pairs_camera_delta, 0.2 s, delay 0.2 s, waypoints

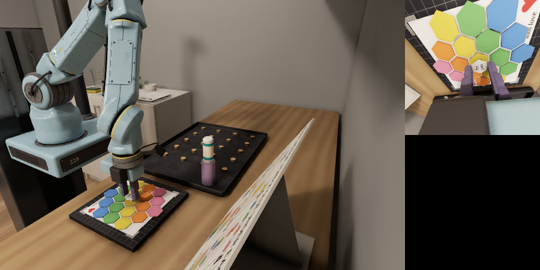R -171 147 587, 3 92 39, -88 -17 45, 25. Base. Camera 1184, -2 -92 -39

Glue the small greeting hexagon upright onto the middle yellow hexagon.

position x=+2 y=+5 z=+3 rotation rx=+0.0 ry=-0.5 rz=-0.4 grip=-2 | base forward=+0 left=+0 turn_left=+0.0
